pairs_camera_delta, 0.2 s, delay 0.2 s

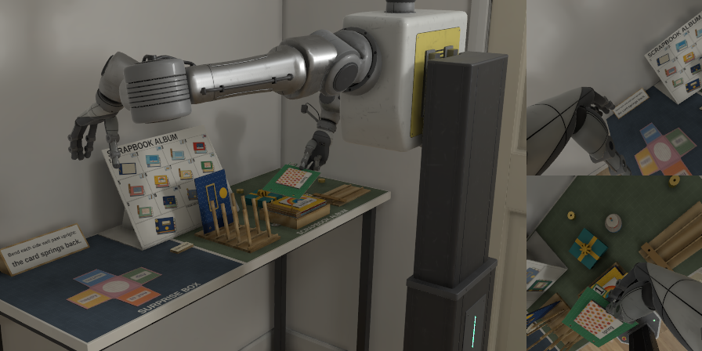R 126 -23 2235, -47 62 -63, 6 74 67, 0, tips 18 46 134, 26 58 136, 7 57 135, -11 47 60. L -372 -41 1615, -1 96 29, 78 18 -59, 104, tips 9 10 133, 25 -112 135, 6 -113 135, -11 -113 131. Base. Camera 766, 0 -96 -29

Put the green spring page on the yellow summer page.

R: position x=+22 y=+30 z=+22 rotation rx=-10.0 ry=+10.2 rz=+1.8 thumb thumb_x=+4 thumb_y=+41 thumb_z=-25 index index_x=-6 index_y=-24 index_z=-12 middle middle_x=-2 middle_y=-21 middle_z=-13 ring ring_x=+0 ring_y=+0 ring_z=+0 | L: position x=+0 y=+0 z=+0 | base forward=+0 left=+0 turn_left=+0.0
